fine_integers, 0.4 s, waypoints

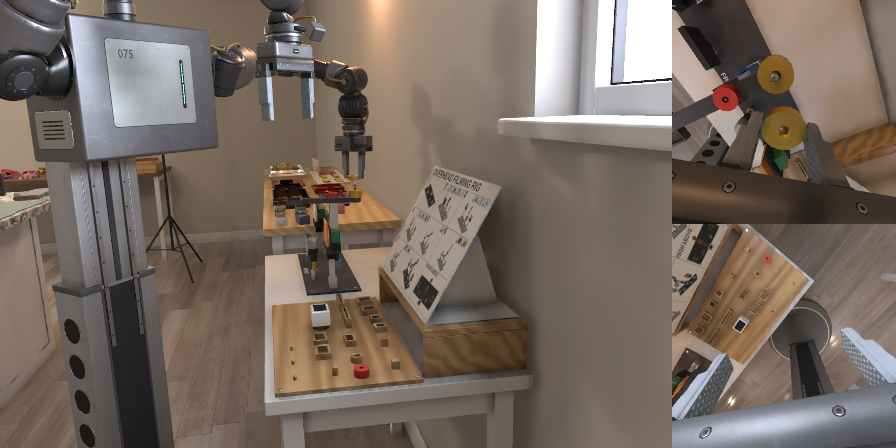R 456 28 508, 0 0 -100, 0 -100 0, 110. L 194 688 308, -2 -2 -100, 100 0 -2, 42. Base. Camera 1091 -810 512, -53 82 -20, 84 54 -4
45577,2802,50802,31408,3,-6,11000,19446,68761,30849,22173,22236,-467,4161,0,0,0

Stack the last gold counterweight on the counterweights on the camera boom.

45606,2802,50832,31410,2,-10,11000,17676,72686,30032,22193,22264,-386,3164,26,3,4
